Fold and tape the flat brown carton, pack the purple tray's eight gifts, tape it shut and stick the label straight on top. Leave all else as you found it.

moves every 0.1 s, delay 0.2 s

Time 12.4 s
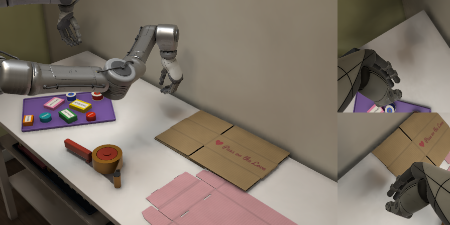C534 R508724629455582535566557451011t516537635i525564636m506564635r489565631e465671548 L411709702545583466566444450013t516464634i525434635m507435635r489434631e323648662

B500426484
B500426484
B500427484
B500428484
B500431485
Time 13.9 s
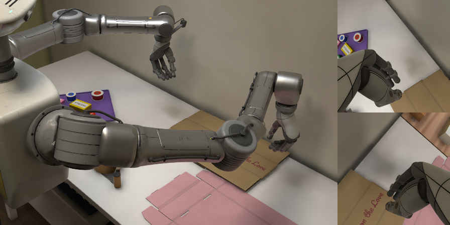C534 R591724546460582541558557442011t516537635i525564636m506564635r489565631e540671468 L505709631539583461559444441013t516464634i525434635m507435635r489434631e416648602

hold
hold
hold
hold
hold
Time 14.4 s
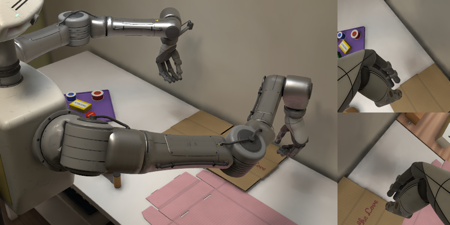C534 R593724543460582541558557442011t516537635i525564636m506564635r489565631e542671465 L508709629539583460559444441013t516464634i525434635m507435635r489434631e419648599

hold
hold
hold
hold
R498500499 L498500499
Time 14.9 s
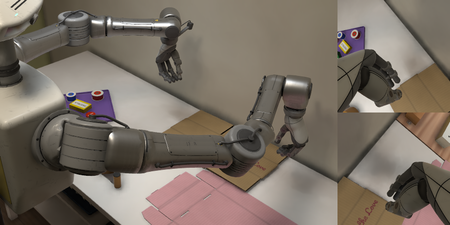C534 R594724542460582541558557442011t516537635i525564636m506564635r489565631e542671465 L508709628539583460559444441013t516464634i525434635m507435635r489434631e419648599

R498506499e498506507 L498506499e506509497
R498515499e498515507 L498515499e506518497
R498521499e498521507 L499522499e506524497
R499523500e498521507 L499523499e506525496
R498521499e498521506 L498521499e506524497
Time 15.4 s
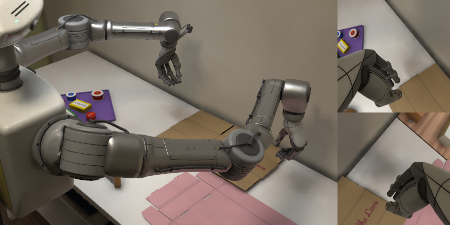C534 R593731542460582541558557442011t516537635i525564636m506564635r489565631e542677465 L508717628539583460559444441013t516464634i525434635m507435635r489434631e419654599

R498514499e498516506 L498515499e505519497
R498505499 L498506499
hold
hold
hold
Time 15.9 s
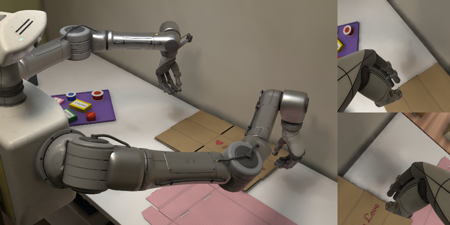C534 R594737542460582541558557442011t516537635i525564636m506564635r489565631e542684465 L508722628539583460559444441013t516464634i525434635m507435635r489434631e419661599

hold
R499500501 L499514501
R499500502 L499528502
R500500503 L498536503
R500499503 L499532503
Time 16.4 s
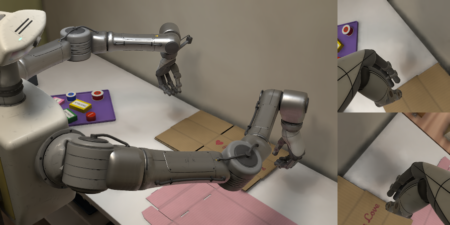C534 R594737543460582541558557442011t516537635i525564636m506564635r489565631e542683466 L508728629539583460559444441013t516464634i525434635m507435635r489434631e420664598

L498520501
R498499500 L498506499
hold
hold
hold
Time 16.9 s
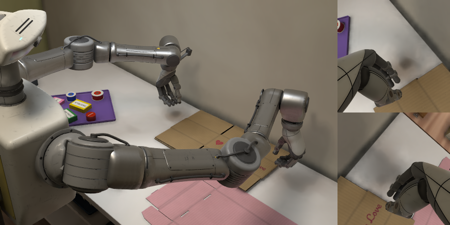C534 R594737544460582541558557442011t516537635i525564636m506564635r489565631e541683468 L508737630539583460559444441013t516464634i525434635m507435635r489434631e421669597

hold
R497499499
R497499498
hold
R498498499500500501500
R498498499
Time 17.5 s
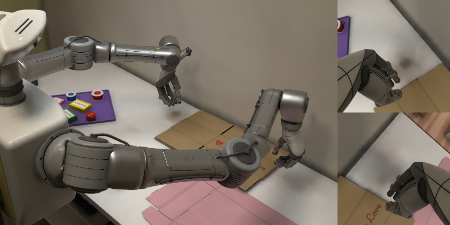C534 R594737544460582541558557442011t516537635i525564636m506564635r489565631e541683468 L508737630539583460559444441013t516464634i525434635m507435635r489434631e421669597

hold
R497508500 L500507497
R494524503 L503520494
R492537505 L505530493
R493541505 L505532493
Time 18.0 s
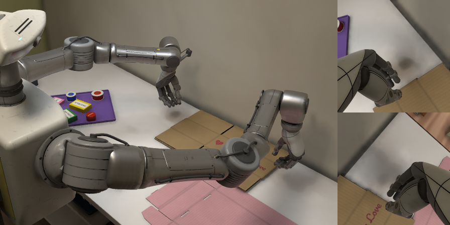C534 R593744545459582541557558442011t516537635i525564636m506564635r489565631e540685469 L509743629539583460558444441013t516464634i525434635m507435635r489434631e423671596

R494535504500500499500 L503528495
R495526501 L500521496
R497515499 L498512497
Ri500501500
Ri501503500m500505502
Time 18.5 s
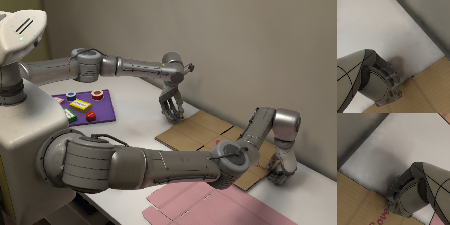C534 R592757546460582540558557442008t516537635i524561635m506560634r489565631e535690475 L511754627539583460558444441013t516464634i525434635m507435635r489434631e427679591

Ri501504500 L500500500
Rm500507503
Ri501505501m500508504
Rm501509504
R495502502496499496500i501505502m501510504 L499501497
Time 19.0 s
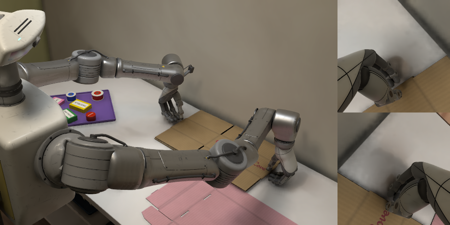C534 R592757546460582540558557442008t516537635i525562634m506560634r489565631e535690476 L511755627539583460559444441013t516464634i525434635m507435635r489434631e428679590

R493499506489499489500 L501505495500499500500
R492497508487499487500m501510503 L502507493
R492498507i501505502 L503504494500499500500
R493499504i500504501 L502500495499499499500
R494500502501500501500m500502501 L502499494497500496500m500499501
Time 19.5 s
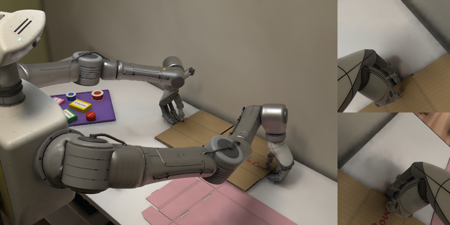C534 R590757549472592527566539436014t516537634i525566636m507568636r489565631e532690480 L512757626540583461559444442013t516464634i525435635m506436634r489434631e429680589

R495498501502500502500i500501500m500500501 L501499496494500494500e497499502
R494493502503500503500m499499500e503496499 L500499497492500491500e495501504
R495488501503500503500i500497500m499497500 L500499497490500490500
R496483502503500503500i499495499m499496499r500497499 L500500496490500489500m500502500
R496482502503500503500i499493498m500494498r500496499 L500501496492500491500
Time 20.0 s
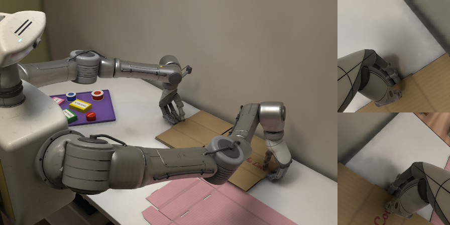C534 R589754549469591530565543437018t516537634i526570637m506571638r489568632e534689478 L513755625548574453554433448015t516464634i525434635m506432636r489434631e424680592

R496482502504499504500i499493498m500493497r500496498 L501501495m500504499
R497482501506500506500i499492498m500492497r500495498 L502502494t500497500i500503500m500501499r500504500
R498482500508500508500i499492498m500491497 L502503494t501496500i500504500
R497486500508500508500i499492498m500492497 L501504495i499504500r500504500
Ri499492498m500492497 Lt500495499i499503499m500502500r500502500
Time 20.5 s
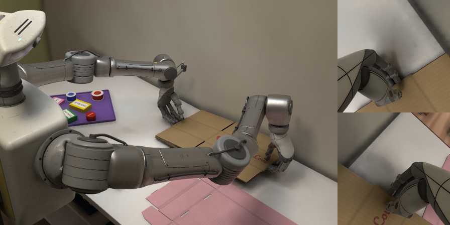C534 R590746549463585537561552440014t516537635i525567636m507567636r489564631e537686474 L512755626553568449549427453011t516462634i525436635m506433635r489437631e422681593

Ri499493498 Lt500496498m500501500
Ri499494498r500502501 Lt500497499
R495498503m499494498 Lt499499499
Lt499500500
hold
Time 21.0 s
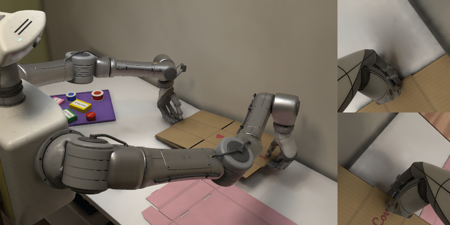C534 R590744549460583540559556442011t516537635i525563635m506564635r489564631e538686473 L512755626553568449549427453004t517457633i525437635m506436634r489439631e422681593

Lt499500500
Lt499500500
Rm500496499 Lt499500500
Ri500496499 Lt499500500
hold
hold
hold
Rm501496498
Ri499496499
hold
hold
Rm499496499
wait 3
Ri499496498
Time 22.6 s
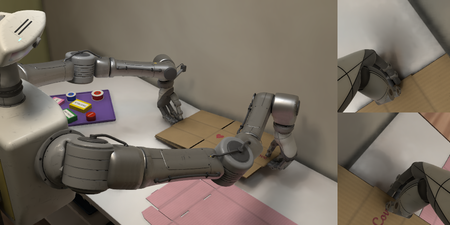C534 R590744549460582540559557442011t516537635i524564635m507564635r489564631e538686473 L512755626553568449549427453005t517457633i525437635m506436634r489439631e422681593

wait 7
Ri500496500
Rm499495499
hold
Rm500494498
hold
hold
hold
R496505502497499497500i499496498 L501500495
R497512501493499493500 L500499496t499501500i500501499r500499500
